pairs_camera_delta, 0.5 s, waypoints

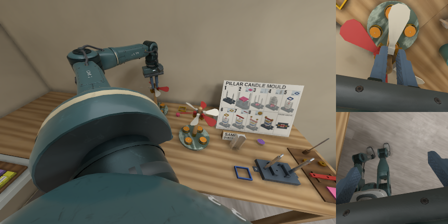R 480 154 -80, 0 76 65, 49 57 -66, 110. L -81 -163 700, 3 72 69, -93 27 -24, 15. Base. Head 61 41. Camera 1361, 0 -76 -65

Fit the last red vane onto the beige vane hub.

R: position x=+0 y=+0 z=+0 | L: position x=-58 y=+7 z=-28 rotation rx=-0.4 ry=+2.8 rz=+3.2 grip=+17 | base forward=+0 left=+0 turn_left=+0.0
